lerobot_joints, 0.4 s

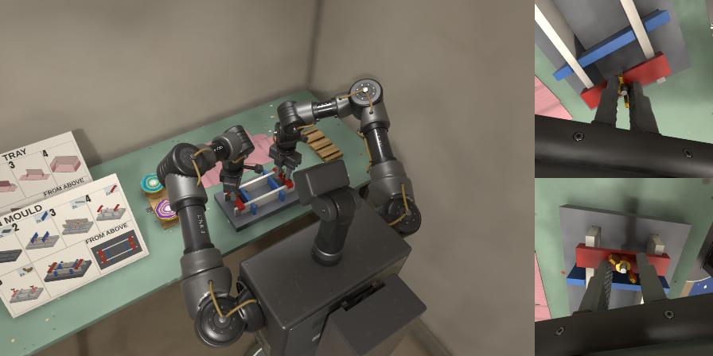R joints 111 29 -119 102 -68 15 51, 533 -237 93, 0 0 -100, -94 -34 0, 30. L joints 109 -9 -118 77 -64 26 46, 538 -33 93, 0 0 -100, -75 67 0, 14. Torso joints 705. Base. Camera -260 383 1197, 55 -38 -75, -54 -84 3
{"right_j1.pos": 111.3, "right_j2.pos": 28.8, "right_j3.pos": -118.9, "right_j4.pos": 101.9, "right_j5.pos": -68.3, "right_j6.pos": 14.6, "right_j7.pos": 51.4, "right_grip.pos": 27, "left_j1.pos": 109.5, "left_j2.pos": -9.3, "left_j3.pos": -117.6, "left_j4.pos": 76.7, "left_j5.pos": -63.6, "left_j6.pos": 25.7, "left_j7.pos": 45.7, "left_grip.pos": 13, "t1.pos": 704.7, "forward.pos": 0.0, "left.pos": 0.0, "turn_left.pos": 0.0}

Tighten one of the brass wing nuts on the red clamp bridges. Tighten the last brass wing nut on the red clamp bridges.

{"right_j1.pos": 111.3, "right_j2.pos": 28.7, "right_j3.pos": -118.9, "right_j4.pos": 101.9, "right_j5.pos": -68.3, "right_j6.pos": 14.6, "right_j7.pos": 51.5, "right_grip.pos": 27, "left_j1.pos": 111.9, "left_j2.pos": -10.2, "left_j3.pos": -122.0, "left_j4.pos": 78.3, "left_j5.pos": -58.3, "left_j6.pos": 28.2, "left_j7.pos": 20.5, "left_grip.pos": 0, "t1.pos": 704.6, "forward.pos": -0.1, "left.pos": 0.0, "turn_left.pos": 0.0}
